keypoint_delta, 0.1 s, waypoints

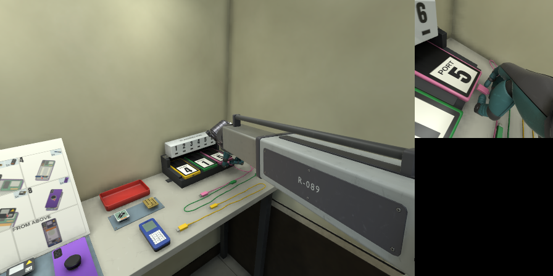R 97 463 851, -16 98 11, 79 6 60, 6, tips 17 30 104, 18 66 105, 7 36 87, -8 31 78, -18 32 70. Base. Camera 1253, 0 36 93, 100 1 0

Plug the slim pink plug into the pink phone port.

R500500500504500503495500496t500504499i501493499m500500500r500499499l500500500 B500500500
